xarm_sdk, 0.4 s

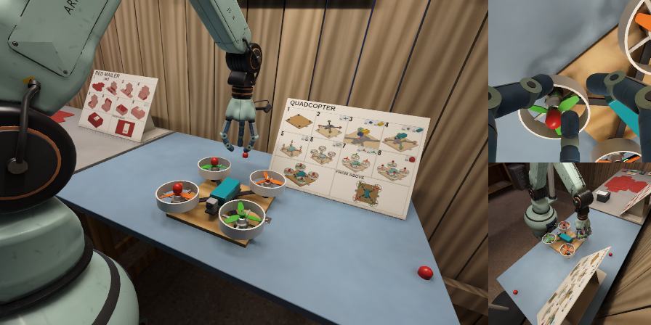R 454 -96 136, 0 0 -100, -95 -31 0, 35, tips 0 -25 146, 22 12 146, -22 13 146. Base. Camera -148 -355 406, 83 33 -45, 40 -91 7
arm.set_servo_cartesian([453.6, -95.6, 136.2, -179.9, -0.3, -71.7])
arm.set_gripper_position(207)
arm.move_thumb(0.0, -25.0, 146.3)
arm.move_index(22.3, 12.3, 146.2)
arm.move_middle(-21.8, 12.9, 146.0)
base.move(0.0, 0.0, 0.0)

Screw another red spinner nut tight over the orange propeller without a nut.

arm.set_servo_cartesian([477.8, -88.0, 128.1, -179.9, -0.3, -64.1])
arm.move_thumb(0.0, -25.1, 146.3)
arm.move_index(21.8, 11.7, 146.3)
arm.move_middle(-21.9, 12.9, 146.0)
